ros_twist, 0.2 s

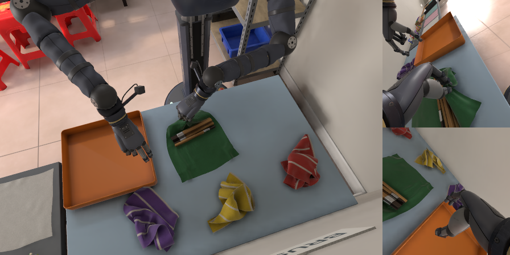R 496 -370 132, -1 -1 -100, 95 32 -1, 75, tips 15 1 125, 24 92 126, 6 91 125, -10 41 66, -21 40 59. L 382 -176 58, -1 0 -100, -24 97 1, 0, tips 14 -38 125, 23 -50 125, 7 -50 126, -10 -43 56, -22 -42 51. Base. Camera 829 -262 847, -44 10 -89, 28 96 -3

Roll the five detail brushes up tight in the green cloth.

right_twist: {linear: {x: 0.000, y: 0.000, z: 0.000}, angular: {x: 0.00, y: 0.00, z: 0.00}}
right_gripper: {position: 0.075}
right_thumb: {thumb_x: 0.000, thumb_y: 0.000, thumb_z: 0.000}
right_index: {index_x: 0.000, index_y: 0.000, index_z: 0.000}
right_middle: {middle_x: 0.000, middle_y: 0.000, middle_z: 0.000}
right_ring: {ring_x: 0.000, ring_y: 0.000, ring_z: 0.000}
right_little: {little_x: 0.000, little_y: 0.000, little_z: 0.000}
left_twist: {linear: {x: 0.003, y: -0.001, z: 0.002}, angular: {x: 0.00, y: 0.00, z: 0.00}}
left_gripper: {position: 0.000}
left_thumb: {thumb_x: 0.000, thumb_y: 0.000, thumb_z: 0.000}
left_index: {index_x: 0.000, index_y: 0.000, index_z: 0.000}
left_middle: {middle_x: 0.000, middle_y: 0.000, middle_z: 0.000}
left_ring: {ring_x: 0.000, ring_y: 0.000, ring_z: 0.000}
left_little: {little_x: 0.000, little_y: 0.000, little_z: 0.000}
cmd_vel: {linear: {x: 0.000, y: 0.000}, angular: {z: 0.00}}
